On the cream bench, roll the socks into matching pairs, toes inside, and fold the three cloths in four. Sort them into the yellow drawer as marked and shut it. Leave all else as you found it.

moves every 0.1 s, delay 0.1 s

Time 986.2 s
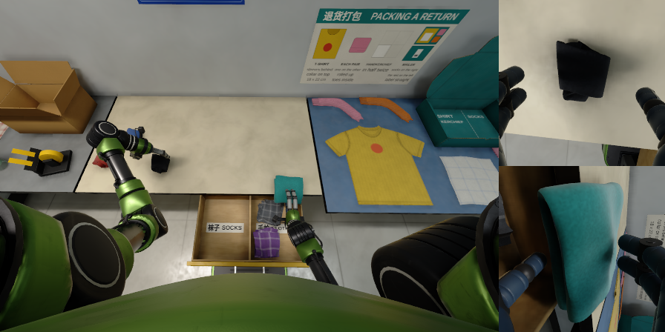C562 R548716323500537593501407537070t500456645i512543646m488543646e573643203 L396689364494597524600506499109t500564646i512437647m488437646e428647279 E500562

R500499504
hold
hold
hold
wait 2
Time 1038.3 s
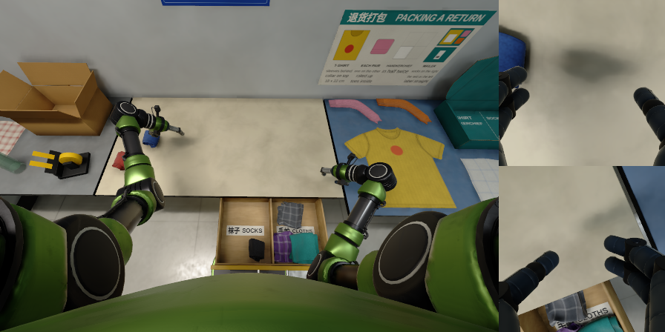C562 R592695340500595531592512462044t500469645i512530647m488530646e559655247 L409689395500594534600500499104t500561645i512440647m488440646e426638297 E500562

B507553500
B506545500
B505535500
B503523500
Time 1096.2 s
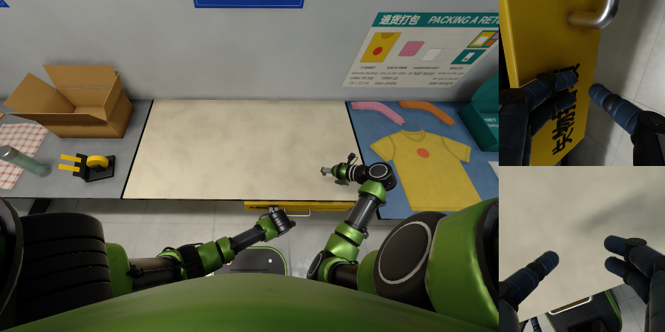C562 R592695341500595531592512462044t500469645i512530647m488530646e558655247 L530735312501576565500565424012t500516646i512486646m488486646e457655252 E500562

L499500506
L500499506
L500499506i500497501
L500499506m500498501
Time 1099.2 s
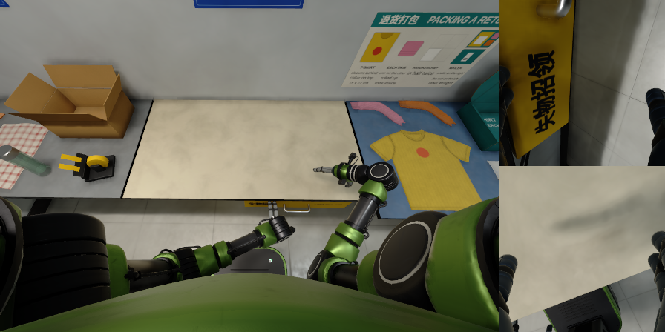C562 R592694340500595531592512462126t500425645i512574646m488574646e558655248 L529734305500577563499563423126t500575646i512424645m488424645e454655251 E500562

R498498499 L501486494
R498497498 L499485492i500474482m500475483
L496490492i500482486m500484488
R499498499 L493494490i500510507m500512508
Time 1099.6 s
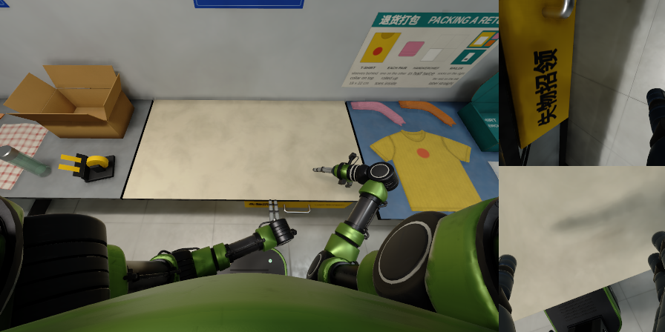C562 R592693340500595531592512462126t500425645i512574646m488574647e558655247 L530731302500577564500564423126t500575646i512402633m488402633e452655249 E500562

R500498499 L491494489i500524515m500525515
R500498498 L490493489i500526516m500525515
R499497497 L490492490m500516508
L490492490i500509504m500508504
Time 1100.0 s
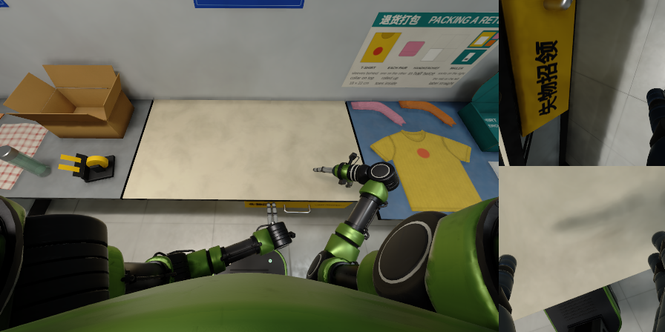C562 R592693339500595531592512462126t500425645i512574646m488574647e558655247 L527729299500577564500564423126t500575646i512417643m488418643e448655247 E500562

R499497498 L490492491
L489493491
R499497499 L490493491
R499497498 L490493491
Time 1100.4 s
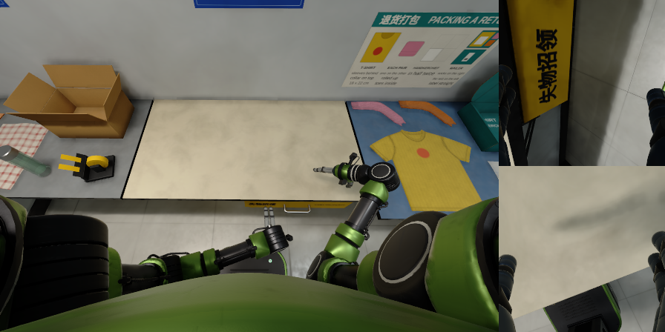C562 R592692339500595531592512462126t500425645i512574646m488574647e558655247 L524726296500577564500564423126t500575646i512426647m488426647e443655246 E500562

R499497498 L490493491
L490492491
R499497498 L490493490
L490492491
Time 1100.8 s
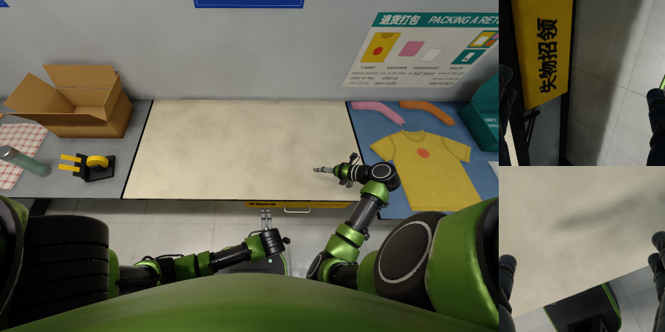C562 R592692339500595531592512462126t500425645i512574646m488574647e558655247 L520724293500577564500564423126t500575646i512426647m488426647e439655245 E500562

R499497498 L490493491
L489492491
R500498498 L490493491
R500498498 L490493491
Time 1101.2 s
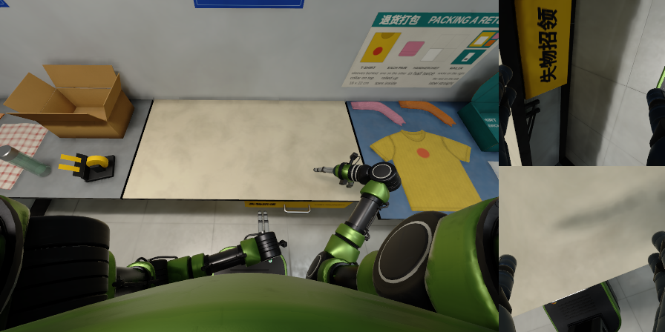C562 R592691338500595531592512462126t500425645i512574646m488574647e558655246 L517721290500577564500564423126t500575646i512426647m488426647e435654244 E500562

R500497498 L491493491
L492494493
R499498499 L494496495
hold
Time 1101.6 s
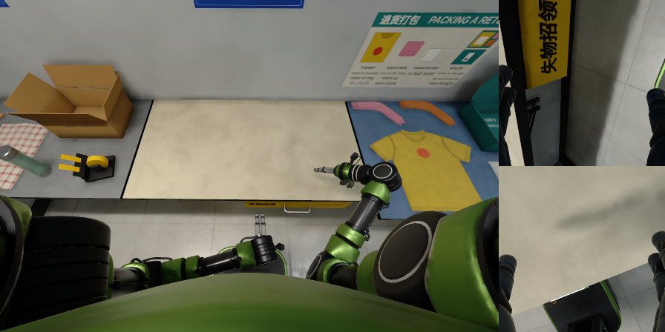C562 R592691338500595531592512462126t500425645i512574646m488574647e558655246 L514719287500577564500564423126t500575646i512426647m488426647e431654243 E500562

L499499498
hold
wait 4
R499498499
hold
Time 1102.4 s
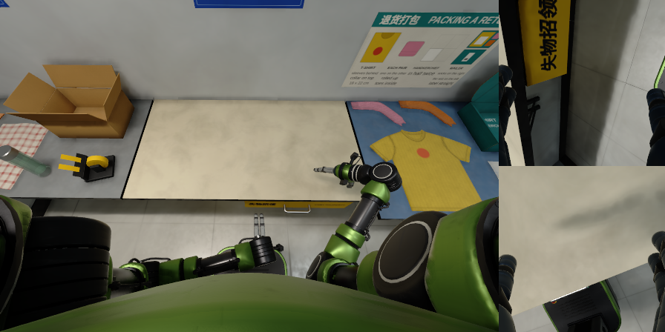C562 R592690338500595531592512462126t500425645i512574646m488574647e558655246 L513718286500577564500564423126t500575646i512426647m488426647e430654243 E500562

hold
hold
hold
hold
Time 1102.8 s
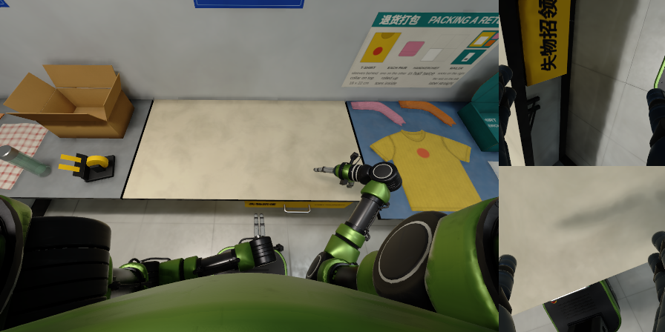C562 R592690338500595531592512462126t500425645i512574646m488574647e558655246 L513718286500577564500564423126t500575646i512426647m488426647e430654243 E500562

hold
hold
hold
hold
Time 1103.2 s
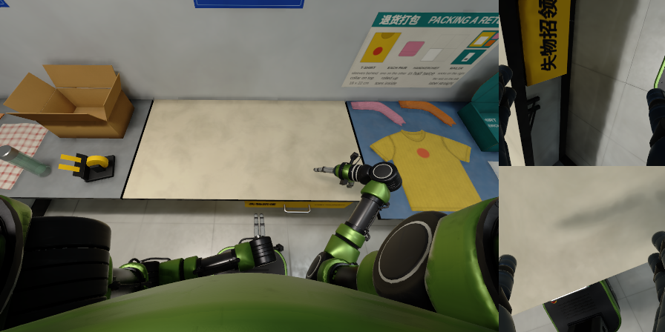C562 R592690338500595531592512462126t500425645i512574646m488574647e558655246 L513718286500577564500564423126t500575646i512426647m488426647e430654243 E500562

hold
hold
hold
hold
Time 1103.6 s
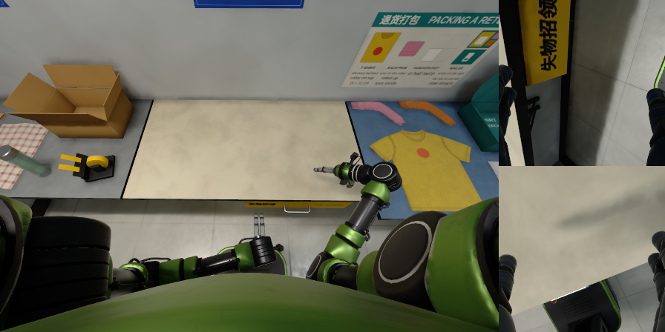C562 R592690338500595531592512462126t500425645i512574646m488574647e558655246 L513718286500577564500564423126t500575646i512426647m488426647e430654243 E500562

done
